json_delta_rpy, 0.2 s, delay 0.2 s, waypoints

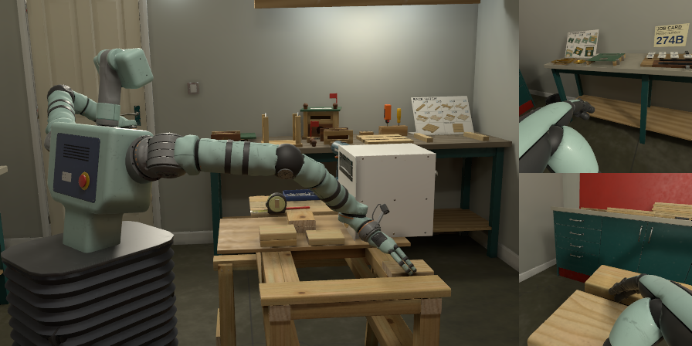R 513 -693 803, 42 -50 -76, -71 -70 7, 81, tips 13 -16 101, 17 95 101, 3 96 102. L 332 579 981, -1 62 -79, 100 1 0, 81, tips 13 31 89, 17 -110 90, 3 -111 91. Base. Camera -740 -1316 1337, 72 66 -20, 67 -74 -3

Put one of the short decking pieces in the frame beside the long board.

{"right": {"position": {"x": -0.7, "y": -2.6, "z": 5.3}, "rotation": {"roll": -5.9, "pitch": 5.6, "yaw": -0.3}, "thumb": {"thumb_x": 0.0, "thumb_y": -0.5, "thumb_z": -0.2}, "index": {"index_x": 0.1, "index_y": 0.4, "index_z": -0.1}, "middle": {"middle_x": 0.0, "middle_y": 0.2, "middle_z": 0.0}}, "left": {"position": {"x": 0.1, "y": -0.2, "z": 0.1}, "rotation": {"roll": -0.1, "pitch": 0.0, "yaw": 0.0}, "thumb": {"thumb_x": 0.1, "thumb_y": 0.2, "thumb_z": -0.2}}, "base": {"forward": -0.1, "left": -0.1, "turn_left": 0.0}}
